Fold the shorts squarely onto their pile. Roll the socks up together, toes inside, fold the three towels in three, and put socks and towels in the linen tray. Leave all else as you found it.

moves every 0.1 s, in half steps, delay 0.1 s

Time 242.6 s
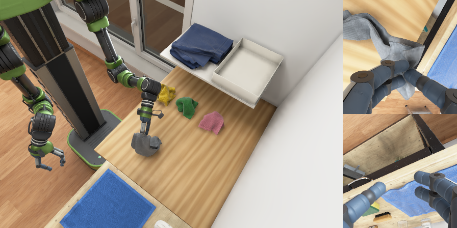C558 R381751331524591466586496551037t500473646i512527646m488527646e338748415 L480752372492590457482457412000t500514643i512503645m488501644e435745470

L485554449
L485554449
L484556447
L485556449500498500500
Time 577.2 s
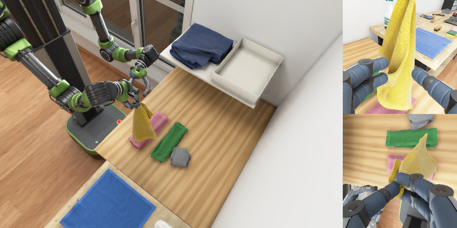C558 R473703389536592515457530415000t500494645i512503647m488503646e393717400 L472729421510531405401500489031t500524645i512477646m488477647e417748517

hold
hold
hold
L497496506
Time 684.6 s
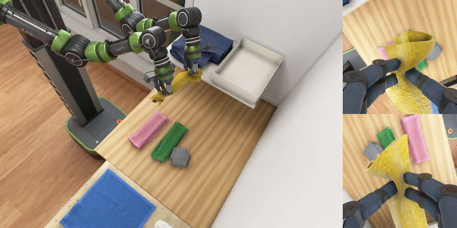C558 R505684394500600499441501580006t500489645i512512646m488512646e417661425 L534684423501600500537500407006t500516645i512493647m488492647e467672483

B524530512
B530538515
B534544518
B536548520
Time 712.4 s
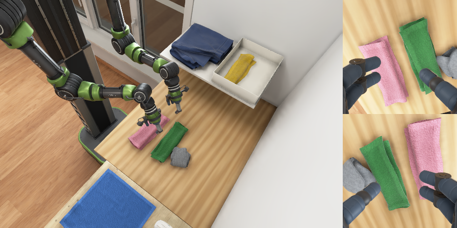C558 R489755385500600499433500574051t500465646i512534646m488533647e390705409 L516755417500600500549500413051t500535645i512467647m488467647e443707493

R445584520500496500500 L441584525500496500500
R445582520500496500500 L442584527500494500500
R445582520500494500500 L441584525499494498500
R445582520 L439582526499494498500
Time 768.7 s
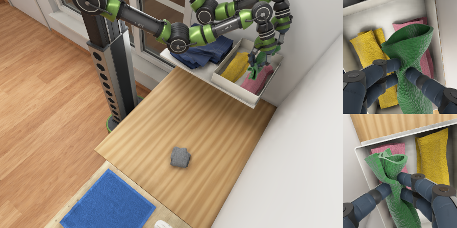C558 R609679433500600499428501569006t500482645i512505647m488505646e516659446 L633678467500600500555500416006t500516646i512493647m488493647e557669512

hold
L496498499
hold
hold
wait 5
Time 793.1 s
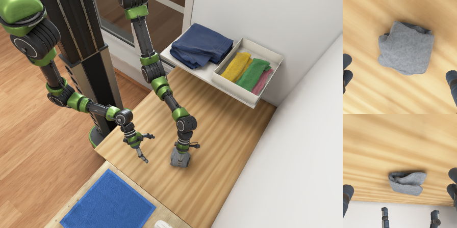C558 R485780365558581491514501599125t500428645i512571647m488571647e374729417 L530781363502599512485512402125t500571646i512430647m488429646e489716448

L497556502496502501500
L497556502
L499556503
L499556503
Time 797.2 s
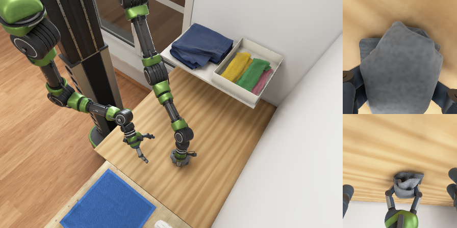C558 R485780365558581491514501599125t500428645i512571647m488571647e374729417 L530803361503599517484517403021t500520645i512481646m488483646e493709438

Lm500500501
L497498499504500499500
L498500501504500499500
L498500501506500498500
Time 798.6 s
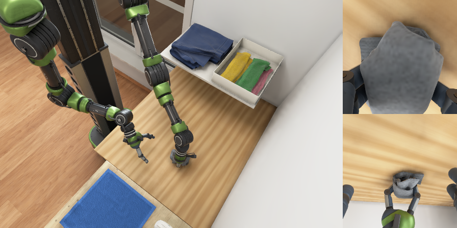C558 R485780365558581491514500599125t500428645i512571647m488571647e374729417 L529802361504597522484522404021t500520646i512481647m488483647e494706435

L500460507
L499456510
L499454510
L499454510
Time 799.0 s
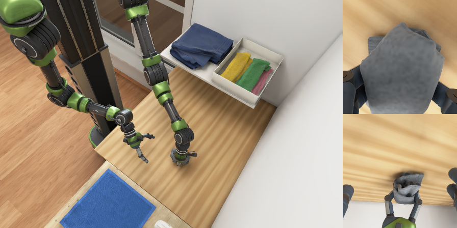C558 R485780365559581491514500599125t500428645i512571647m488571647e374729417 L529796362504597522484522404021t500520646i512481647m488483647e492710440

L500454507
L500454507m500501500
L499454510
L499454510
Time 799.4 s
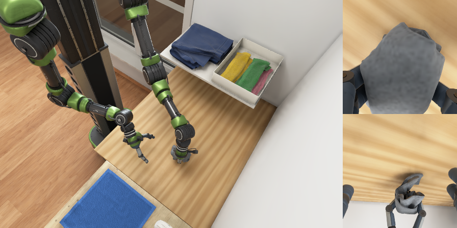C558 R485780365558581491514500599125t500428645i512571647m488571647e374729417 L530789363504598522484522404021t500520646i512481647m488483647e490713443

L499452510
L501454512
L501454512
L501454512
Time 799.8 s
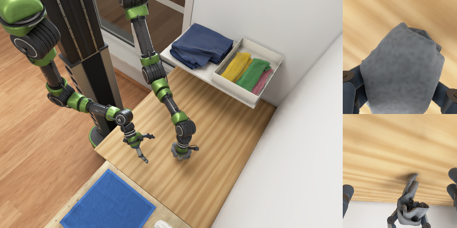C558 R485780365558581491514500599125t500428645i512571647m488571647e374729417 L530780364504598522484522404021t500520646i512481647m488483647e489715445

L499456510
L499462510
L500470507
L501480504
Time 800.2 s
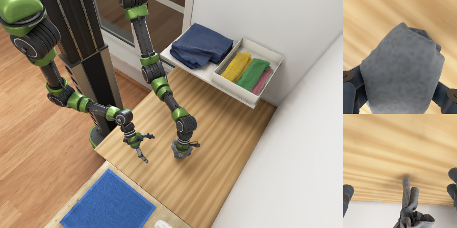C558 R485780365558581491514500599125t500428645i512571647m488571647e374729417 L530774366504598522484522404021t500520646i512481647m488483647e489715446

L499490503
hold
hold
hold
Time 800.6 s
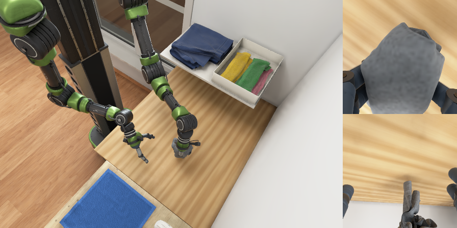C558 R485780365558581491514500599125t500428645i512571647m488571647e374729417 L530773366504597522484522404021t500520646i512481647m488483647e489715446

hold
hold
hold
hold
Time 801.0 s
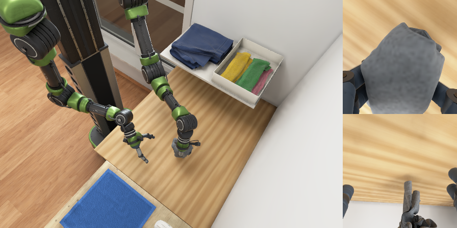C558 R485780365558581491514501599125t500428645i512571647m488571647e374729417 L530773366504597522484522404021t500520646i512481647m488483647e489715446

hold
hold
hold
hold
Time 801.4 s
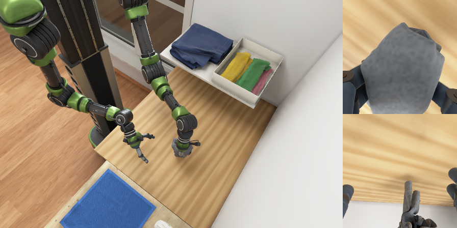C558 R485780365558581491514500599125t500428645i512571647m488571647e374729417 L530773366504597522484522404021t500520646i512481647m488483647e489715446

hold
hold
hold
hold
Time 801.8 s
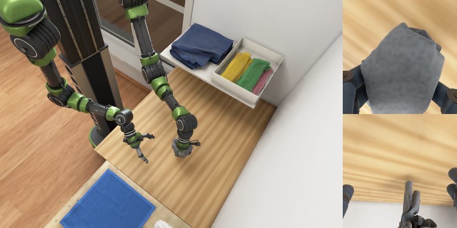C558 R485780365558581491514500599125t500428645i512571647m488571647e374729417 L530773366504597522484522404021t500520646i512481647m488483647e489715446

hold
hold
hold
hold
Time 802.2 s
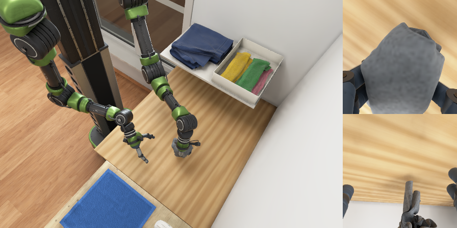C558 R485780365558581491514500599125t500428645i512571647m488571647e374729417 L530773366504597522484522404021t500520646i512481647m488483647e489715446

hold
hold
hold
hold
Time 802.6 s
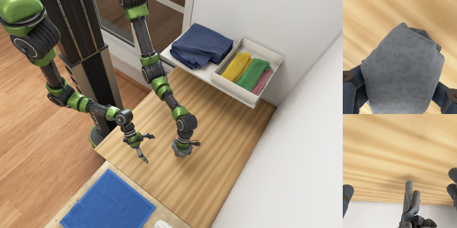C558 R485780365558581491514501599125t500428645i512571647m488571647e374729417 L530773366504597522484522404021t500520646i512481647m488483647e489715446

hold
R498494501 L499492503
R498480501e502482499 L499480503e500482500
R498462501e502464499 L499462503e500464500
R499444503e502450499 L498444501e502448499
R499436503e502446499 L498434501e502444499
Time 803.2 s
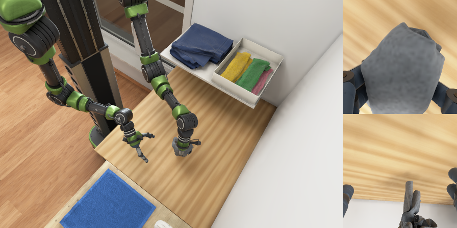C558 R485775365559581491514500599125t500428645i512571647m488571647e374725417 L530768366504597522484522404021t500520646i512481647m488483647e489711447

R499438503e502446499 L498436501e502444499
R498442501e502446499 L499440503e502446499
R500446500e502448499 L499446503e502446499
R500446500e502448499 L499448503e502446499
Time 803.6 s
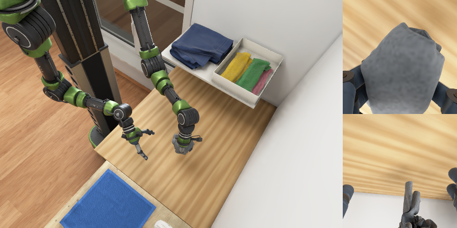C558 R485765365558581491514501599125t500428645i512571647m488571647e374716417 L530757366504597522484522404021t500520646i512481647m488483647e489702446

R499448503e502448499 L498448501e502446499
R499454503e502448499 L498454501e500446500
R499470503e502458499 L498468501e500456500
hold
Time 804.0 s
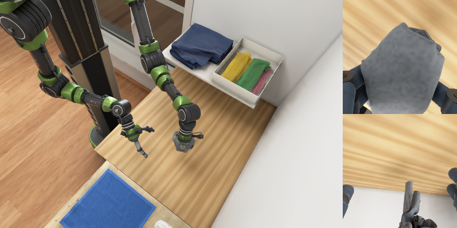C558 R485757365559581491514501599125t500428645i512571647m488571647e374707417 L530750366504597522485522404021t500520646i512481647m488483647e489693446

hold
L499498503
hold
hold
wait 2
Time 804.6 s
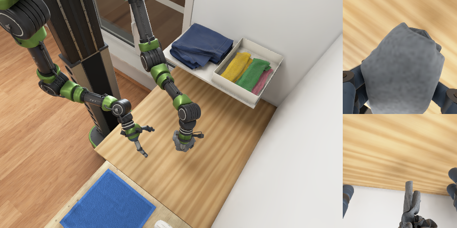C558 R485757365559581491514501599125t500428645i512571647m488571647e374706417 L530750366504597522484522404021t500520646i512481647m488483647e489692447

hold
L507488503
L515474504500502500500
L528458505500506500500
L536446507500508500500
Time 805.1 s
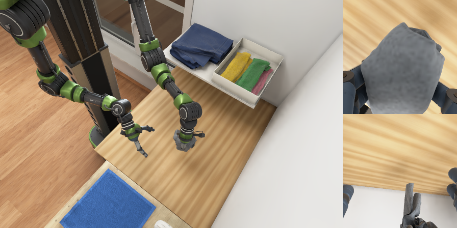C558 R485757365558581491514500599125t500428645i512571647m488571647e374706417 L532746366504597522483522404021t500520646i512481647m488483647e490692446

L542438508500508500500
L543432507500508500500
L546432508500508500500
L544432509500508500500
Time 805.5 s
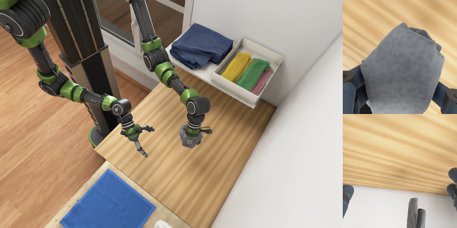C558 R485757365558581491514501599125t500428645i512571647m488571647e374706417 L540736367505597522479522405021t500520646i512481647m488483647e494689444

L544432509500508500500
L544434509500508500500
L543434507500508500500
L544434509500508500500
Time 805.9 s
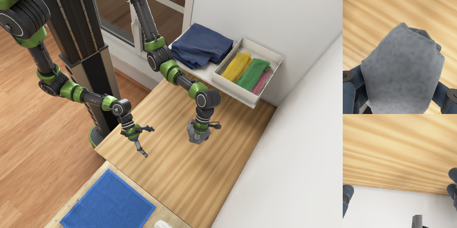C558 R485757365558581491514501599125t500428645i512571647m488571647e374706417 L548724368506598521474522406021t500520646i512481647m488483647e499686442

L543432507502508499500
L544432509502508499500
L544432509500508500500
L544434509500508500500
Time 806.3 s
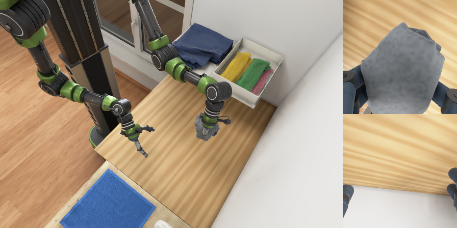C558 R485757365558581491514501599125t500428645i512571647m488571647e374706417 L555714369507597521470522407021t500520646i512481647m488483647e505681439

L544434509500508500500
L543432507500508500500
L543432507500508500500
L544434509500508500500
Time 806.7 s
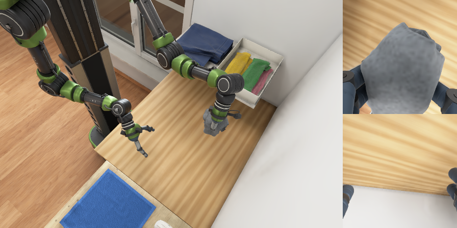C558 R485757365558581491514501599125t500428645i512571647m488571647e374706417 L563703371508597521466522409021t500520646i512481647m488483647e511674437

L544434509500508500500
L544432509500508500500
L544432509500508500500
L543432507500510500500
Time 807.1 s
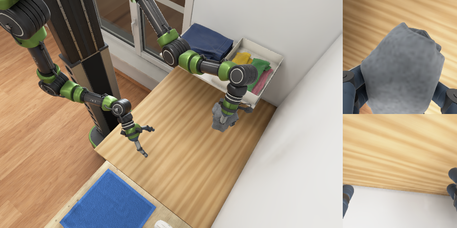C558 R485757365558581491514501599125t500428645i512571647m488571647e374706417 L571692372509597520461522411021t500520646i512481647m488483647e517667435

L543434507500510500500
L544432509500508500500
L543434510500508500500
L542434508500508500500
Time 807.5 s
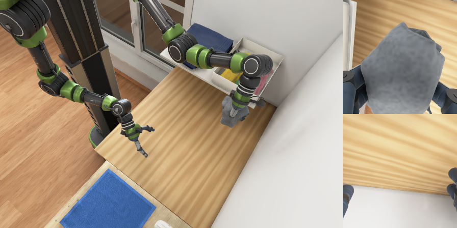C558 R485757365558581491514501599125t500428645i512571647m488571647e374706417 L578682373510597520457522413021t500520646i512481647m488483647e524658433

L536444507
L528454505499506498500
L515472504
hold
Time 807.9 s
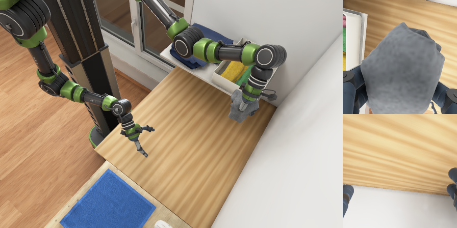C558 R485757365558581491514501599125t500428645i512571647m488571647e374706417 L584674374511598519454522414021t500520646i512481647m488483647e528650432

hold
hold
hold
hold
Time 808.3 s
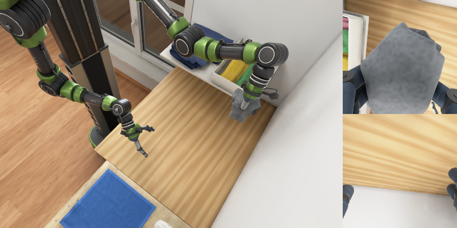C558 R485757365558581491514501599125t500428645i512571647m488571647e374706417 L584673374511597519453522414021t500520646i512481647m488483647e528650432

hold
L497498502
hold
hold
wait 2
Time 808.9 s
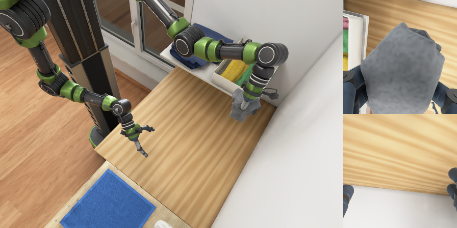C558 R485757365558581491514501599125t500428645i512571647m488571647e374706417 L584673374511597519454522414021t500520646i512481647m488483647e528650432

L497498502
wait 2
B499502501
B495509506
B488519514
B481530522
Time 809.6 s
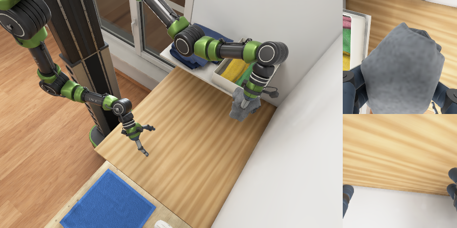C558 R488758370559581493512500599125t500428645i512571647m488571647e375706421 L586674379511597520455523414021t500520646i512481647m488483647e529650439

B474540528
L504496521498500501500 B470547533
B467550536
B467551537
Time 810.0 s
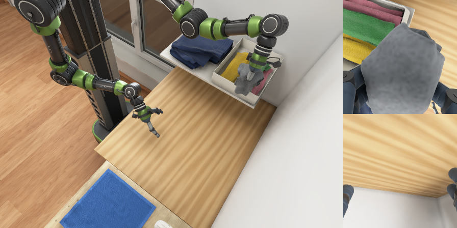C558 R502757403559581498502501600125t500428645i512571647m488571647e384706440 L599673423509598520464522409021t500520646i512481647m488483647e536651474

B468549535
B471545532
B475538528
B481529522
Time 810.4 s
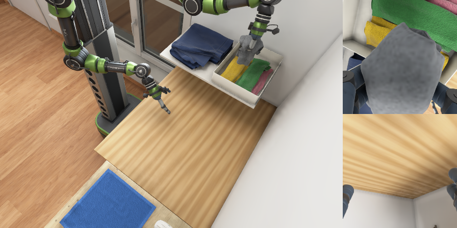C558 R512757436559581504492501600125t500428645i512571647m488571647e391706461 L606673465506598521473522406021t500520646i512481647m488483647e539650509

B488519515
B495509506
hold
hold
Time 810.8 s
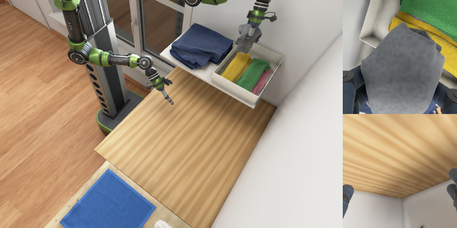C558 R514757444559581505490501599125t500428645i512571647m488571647e393706467 L607673476506598521475522406021t500520646i512481647m488483647e539649518

hold
hold
hold
hold
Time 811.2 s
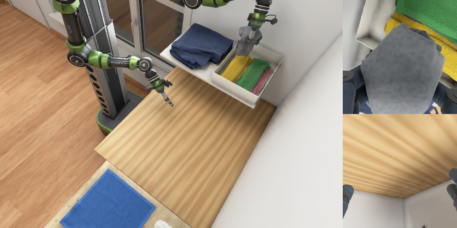C558 R513757443559581506490500599125t500428645i512571647m488571647e392706466 L607673474506597522475523406021t500520646i512481647m488483647e539650518

hold
hold
hold
hold
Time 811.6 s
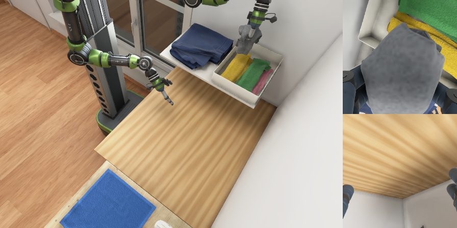C558 R514757444559581506490501599125t500428645i512571647m488571647e393706467 L607673475506597521475522406021t500520646i512481647m488483647e539650518

hold
hold
hold
hold
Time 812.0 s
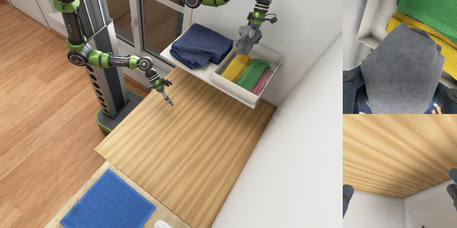C558 R513757443559581506490501599125t500428645i512571647m488571647e393706466 L607673475506597522475522406021t500520646i512481647m488483647e539650518

hold
hold
hold
hold
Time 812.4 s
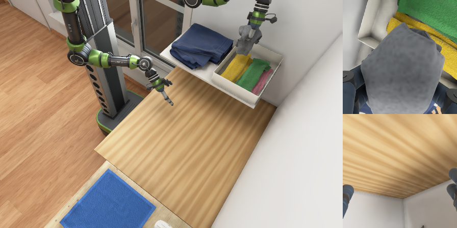C558 R514757443559581506490501599125t500428645i512571647m488571647e393706466 L607673475506597522475522406021t500520646i512481647m488483647e539650518

hold
hold
hold
hold
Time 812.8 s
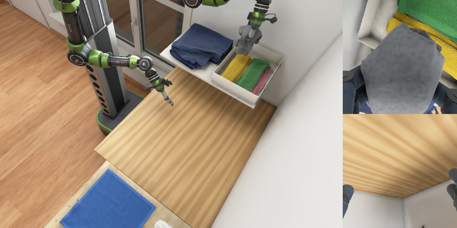C558 R514757444559581506490501599125t500428645i512571647m488571647e393706466 L607673475506597522475522406021t500520646i512481647m488483647e539650518

hold
hold
L499502504500502500500
L503506508500504500500
L507512512500508500500
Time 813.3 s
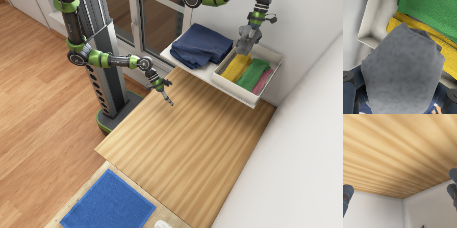C558 R514757443559581506490501599125t500428645i512571647m488571647e393706466 L607674475506597522475522406021t500520646i512481647m488483647e539650519

L511516517500510500500
L511520519500512500500
L511522519499512498500
L511524517499512498500
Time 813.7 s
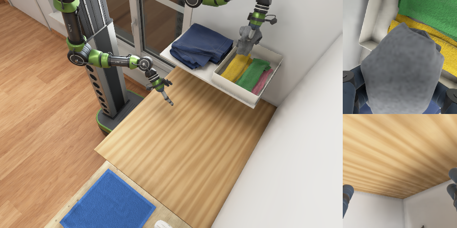C558 R514757444559581506490501599125t500428645i512571647m488571647e393706466 L609677478507597521469522407021t500520646i512481647m488483647e539651520

L509524518500514500500
L508526516500514500500
L508526516500514500500
L507528514500512500500
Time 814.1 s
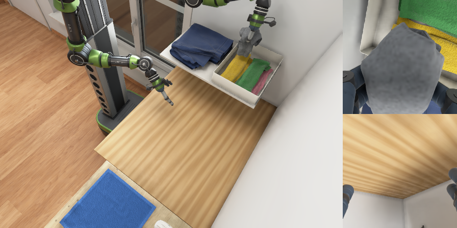C558 R514757444559581506490501599125t500428645i512571647m488571647e393706466 L612681481509597521462522410021t500520646i512481647m488483647e540652522

L505528513500512500500
L502530512500512500500
L502530510499512498500
L498530505499510498500
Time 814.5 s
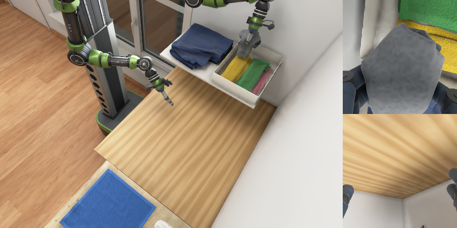C558 R514757444559581506490501599125t500428645i512571647m488571647e393706466 L613686483510597520456522413021t500520646i512481647m488483647e540653523

L496528499500510500500
L490524491
L488522483
L484520480500502500500
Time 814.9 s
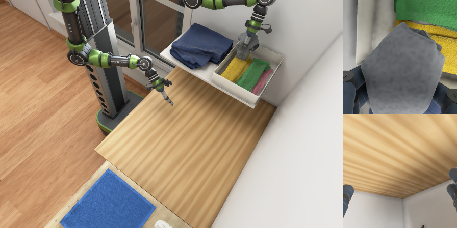C558 R514757444559581506490501599125t500428645i512571647m488571647e393706466 L613691482511597519452522415021t500520646i512481647m488483647e539655523

L484520478
L484520478
L482520479
L484518478
